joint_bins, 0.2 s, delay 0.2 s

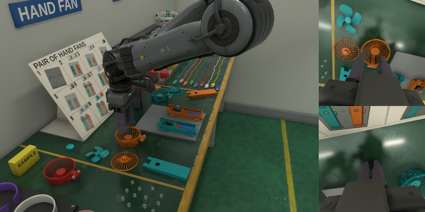R joints -1 1 -30 64 0 -62 31, 321 -78 15, 0 0 -100, -1 -100 0, 11. L joints -20 9 -21 94 -2 -72 27, 259 158 83, 0 0 -100, 5 -100 0, 36. Torso joints 717. Base. Camera -68 736 524, 29 -81 -50, -94 -33 -2

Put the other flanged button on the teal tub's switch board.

121 131 122 144 133 120 130 17 128 128 128 128 128 128 128 97 128 128 128 128
